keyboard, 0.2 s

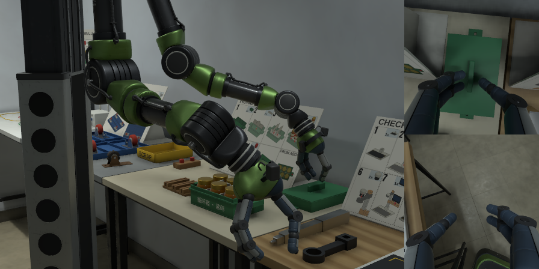R 119 355 818, 20 86 -48, -92 0 -38, 53, tips 0 -36 146, 12 35 147, -12 34 147. L 343 424 1515, 22 95 22, 61 4 -79, 23, tips 0 21 145, 12 -19 147, -12 -19 147. Base. Camera 507, 0 19 98, 100 0 0

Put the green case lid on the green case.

L> f5 w1
